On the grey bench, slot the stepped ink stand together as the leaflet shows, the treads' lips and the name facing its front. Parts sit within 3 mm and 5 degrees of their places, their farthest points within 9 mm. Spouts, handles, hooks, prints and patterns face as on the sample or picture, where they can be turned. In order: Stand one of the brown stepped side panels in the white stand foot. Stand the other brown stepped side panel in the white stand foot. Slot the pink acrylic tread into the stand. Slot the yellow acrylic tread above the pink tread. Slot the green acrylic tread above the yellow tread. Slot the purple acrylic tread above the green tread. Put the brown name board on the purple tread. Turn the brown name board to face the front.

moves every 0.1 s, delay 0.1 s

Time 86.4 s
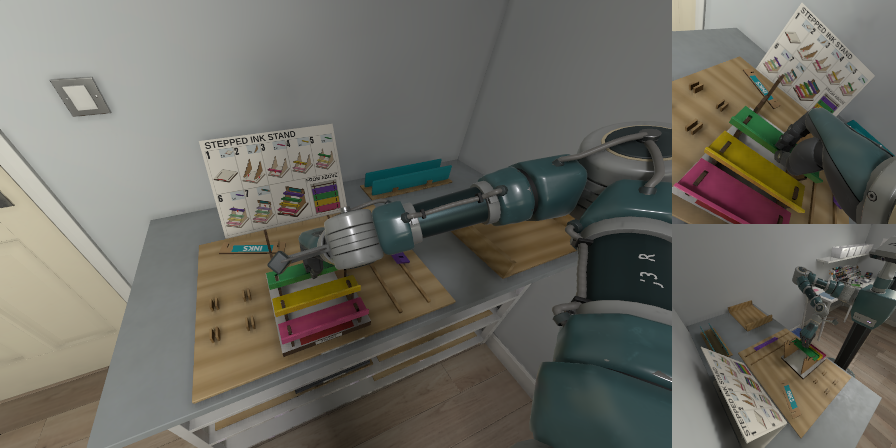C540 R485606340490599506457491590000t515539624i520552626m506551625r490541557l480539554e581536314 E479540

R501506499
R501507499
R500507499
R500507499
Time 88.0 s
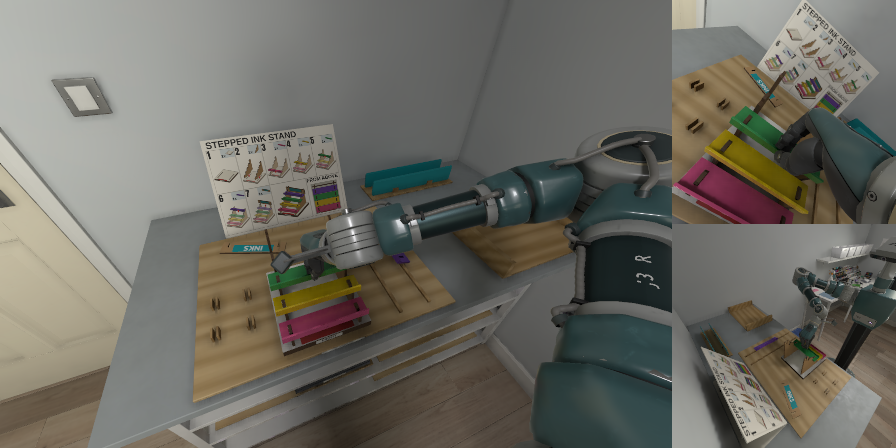C540 R485608340490599504457492590000t515538624i520552625m505551624r490542557l479538554e582537315 E479540

R499498499t500499500i500502500m501502500
R498492498t500499500i500502500m500503500
R499484498t500498500i500503500m500503500e500490496
R503477500499504499500t500493499i501509500m500509500r500500502l500500501
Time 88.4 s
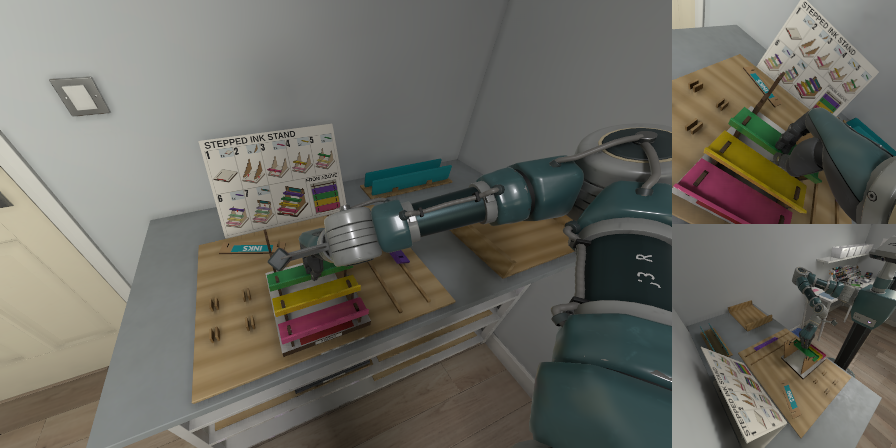C540 R485607340490599503457493590003t515535625i520555626m506554624r490542557l479538554e581537314 E479540

R511475503498510498500t500494500i502508500m500508501r500500504l500501503
R526478511496520498500t500496500i502506500m500507501r500499503l500500503
R539482518495528498500i502502500r500497504l501500502
R550489525493534497500r500498504l501500502e515497487
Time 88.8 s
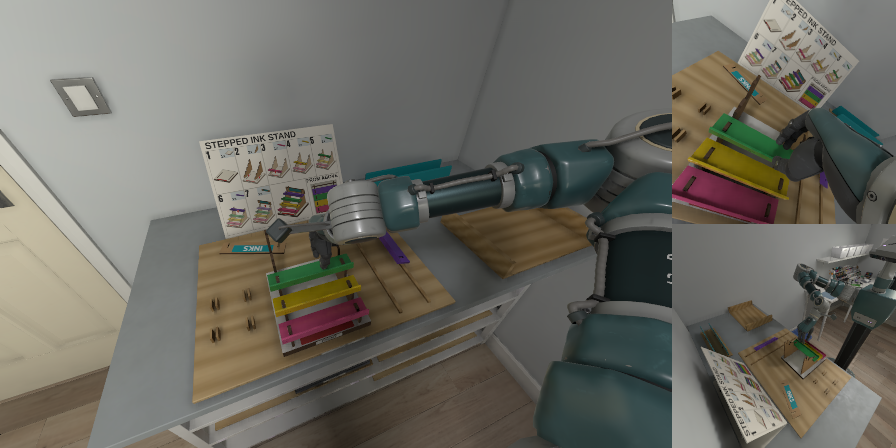C540 R492598343493600501475497597018t515530624i522563626m506563625r490541561l478538557e583532311 E479540

R553497530492537497500t500501500i501500500
R552509536492538498500l500501501
R549521540492538500500r500501502l500501501e505518503
R546530544492538501500e497519509
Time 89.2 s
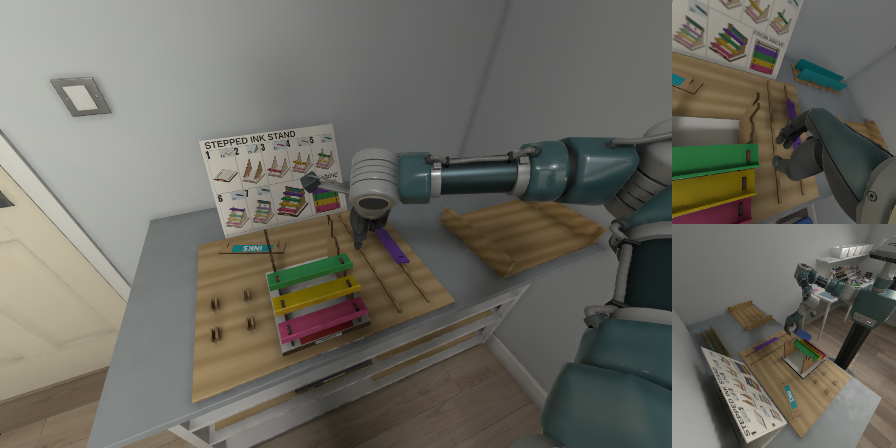C540 R511597355494600495519507598018t515530624i523563626m506563625r490539564l479538559e588532308 E479540

R542533545492538501500
R538531543493538502500
R534527540494538503500
R529522535496535504500
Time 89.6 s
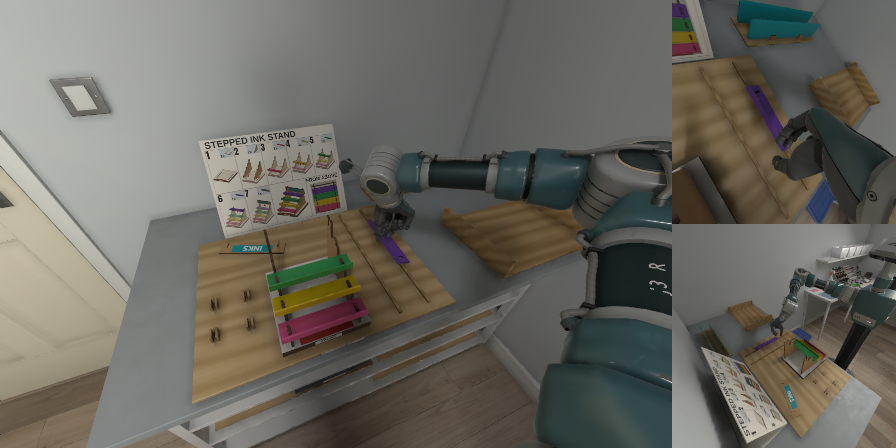C540 R530611374485598487570520569017t515531624i523563626m506563625r490540566l479539559e585539312 E479540

R523519528496530504500
R514516518498523503500
R507512510499515502500
R501506504500508501500
